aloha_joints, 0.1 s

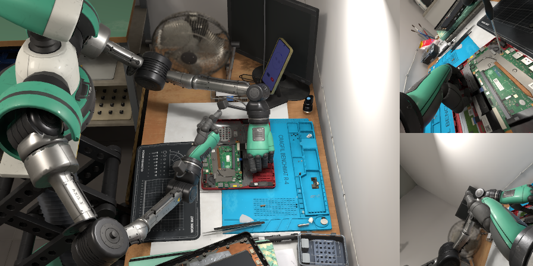R joints 51 52 -84 108 47 44 100, 404 10 217, -24 89 38, 97 19 17, 0, tips 54 100 77, 23 47 56, 5 45 53, -12 42 47, -29 40 44. L joints 53 4 -34 57 60 -81 -68, 555 -10 10, 0 1 -100, 6 100 1, 1, tips 18 -35 106, 18 -59 108, 7 -43 74, -10 -40 65, -21 -39 59. Torso joints 226. Base. Camera 439 -1183 1246, -2 73 -68, 100 -3 -6
[0.932, 0.064, -0.596, 0.997, 1.039, -1.418, -1.195, 0.01, 0.018, -0.035, 0.106, 0.018, -0.059, 0.108, 0.007, -0.043, 0.074, -0.010, -0.040, 0.065, -0.021, -0.039, 0.059, 0.882, 0.907, -1.472, 1.886, 0.815, 0.770, 1.743, 0.00, 0.054, 0.100, 0.077, 0.023, 0.047, 0.056, 0.005, 0.045, 0.053, -0.012, 0.042, 0.047, -0.029, 0.040, 0.044, 0.226, 0.000, 0.000, 0.000]

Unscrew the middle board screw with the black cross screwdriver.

[0.932, 0.061, -0.599, 0.981, 1.035, -1.413, -1.201, 0.03, 0.018, -0.035, 0.106, 0.017, -0.062, 0.111, 0.006, -0.044, 0.075, -0.010, -0.040, 0.066, -0.021, -0.038, 0.059, 1.016, 0.882, -1.579, 1.784, 0.640, 0.881, 2.016, 0.00, 0.055, 0.100, 0.077, 0.023, 0.048, 0.055, 0.005, 0.048, 0.052, -0.012, 0.044, 0.046, -0.030, 0.042, 0.042, 0.226, 0.000, 0.000, 0.000]
